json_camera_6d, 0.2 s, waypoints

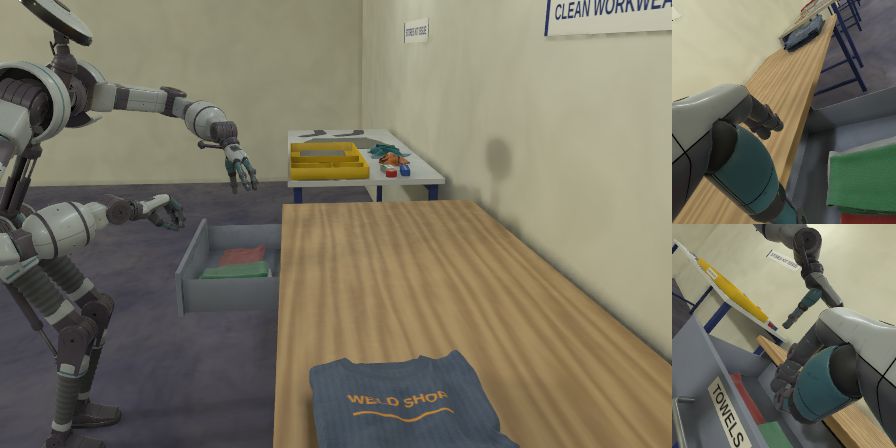R -539 3 1960, 46 62 63, 41 -78 47, 0, tips 20 51 152, 31 65 155, 5 64 154. L -339 -130 2097, 19 98 6, -52 5 85, 119, tips 21 14 152, 30 -129 154, 5 -130 155. Base. Camera 1417, 0 -96 -29
{"right": {"position": [-0.539, 0.003, 1.960], "rotation": [-0.784, -0.042, 0.619, 0.412, -0.781, 0.469], "gripper": 0.000, "thumb": [0.020, 0.051, 0.152], "index": [0.031, 0.065, 0.155], "middle": [0.005, 0.064, 0.154]}, "left": {"position": [-0.339, -0.130, 2.097], "rotation": [-0.832, 0.194, -0.520, -0.522, 0.045, 0.852], "gripper": 0.119, "thumb": [0.021, 0.014, 0.152], "index": [0.030, -0.129, 0.154], "middle": [0.005, -0.130, 0.155]}, "base": [0.000, 0.000, 0.000]}

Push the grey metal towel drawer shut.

{"right": {"position": [-0.549, 0.016, 1.975], "rotation": [-0.709, -0.078, 0.701, 0.442, -0.824, 0.355], "gripper": 0.000, "thumb": [0.021, 0.052, 0.152], "index": [0.031, 0.064, 0.154], "middle": [0.006, 0.064, 0.154]}, "left": {"position": [-0.356, -0.143, 2.119], "rotation": [-0.779, 0.225, -0.585, -0.576, 0.112, 0.810], "gripper": 0.119, "thumb": [0.021, 0.013, 0.152], "index": [0.030, -0.129, 0.154], "middle": [0.005, -0.130, 0.155]}, "base": [0.000, 0.000, 0.000]}
